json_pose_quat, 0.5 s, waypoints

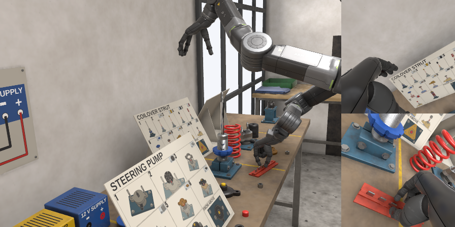R 367 -38 31, 0 0 -100, 93 -36 0, 5, tips 15 32 124, 15 62 126, 7 43 74, -10 40 66, -21 39 60. L 614 48 501, 0 0 -100, -100 0 0, 96, tips 15 12 123, 21 -106 124, 4 -106 125, -13 -107 122, -28 -104 102. Base. Camera 78 1254 567, 47 -85 -23, -88 -48 -5
{"right": {"position": [0.367, -0.038, 0.031], "rotation": [0.000, -0.824, -0.566, 0.001], "gripper": 0.005, "thumb": [0.015, 0.032, 0.124], "index": [0.015, 0.062, 0.126], "middle": [0.007, 0.043, 0.074], "ring": [-0.010, 0.040, 0.066], "little": [-0.021, 0.039, 0.060]}, "left": {"position": [0.614, 0.048, 0.501], "rotation": [0.000, -0.708, 0.706, 0.001], "gripper": 0.096, "thumb": [0.015, 0.012, 0.123], "index": [0.021, -0.106, 0.124], "middle": [0.004, -0.106, 0.125], "ring": [-0.013, -0.107, 0.122], "little": [-0.028, -0.104, 0.102]}, "base": [0.000, 0.000, 0.000]}

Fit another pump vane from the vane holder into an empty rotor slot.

{"right": {"position": [0.367, -0.038, 0.028], "rotation": [0.001, -0.824, -0.566, -0.001], "gripper": 0.000, "thumb": [0.015, 0.037, 0.124], "index": [0.016, 0.056, 0.126], "middle": [0.007, 0.043, 0.075]}, "left": {"position": [0.614, 0.047, 0.501], "rotation": [-0.001, -0.708, 0.706, 0.001]}, "base": [0.000, -0.001, -0.001]}
